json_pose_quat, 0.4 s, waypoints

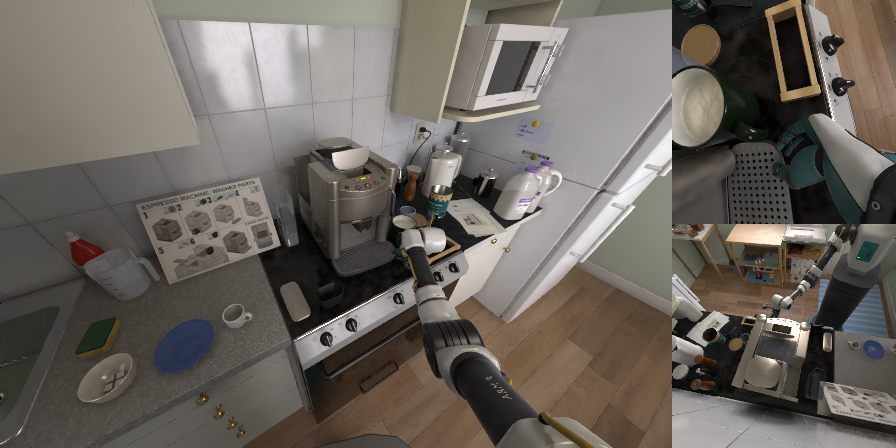R 665 -381 948, 62 53 -57, -6 -70 -71, 16, tips 15 32 124, 24 63 126, 6 62 126, -10 40 65, -22 40 58. Base. Camera 89 -38 1576, 78 -14 -60, -18 -98 -1
{"arm": {"position": [0.665, -0.381, 0.948], "rotation": [0.354, -0.874, 0.151, -0.296], "gripper": 0.016, "thumb": [0.015, 0.032, 0.124], "index": [0.024, 0.063, 0.126], "middle": [0.006, 0.062, 0.126], "ring": [-0.010, 0.040, 0.065], "little": [-0.022, 0.040, 0.058]}, "base": [0.000, 0.000, 0.000]}

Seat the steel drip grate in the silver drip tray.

{"arm": {"position": [0.648, -0.378, 0.951], "rotation": [0.368, -0.855, 0.210, -0.299], "gripper": 0.017, "thumb": [0.015, 0.030, 0.124], "middle": [0.006, 0.063, 0.126], "ring": [-0.010, 0.041, 0.065], "little": [-0.021, 0.039, 0.059]}, "base": [0.000, 0.000, 0.001]}
